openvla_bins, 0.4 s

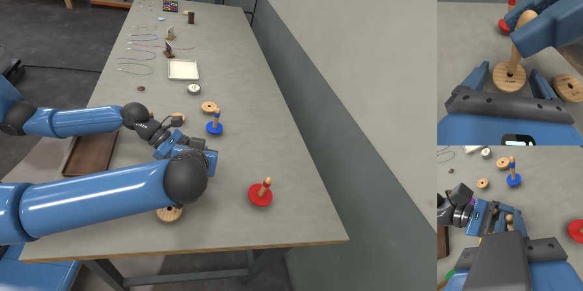R -50 14 576, 2 -18 98, 98 19 2, 17. L -63 69 639, 73 66 19, -42 64 -64, 87. Camera 558, 14 -65 -74

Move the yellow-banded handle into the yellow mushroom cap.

127 126 125 128 128 128 0 127 123 124 128 128 128 253
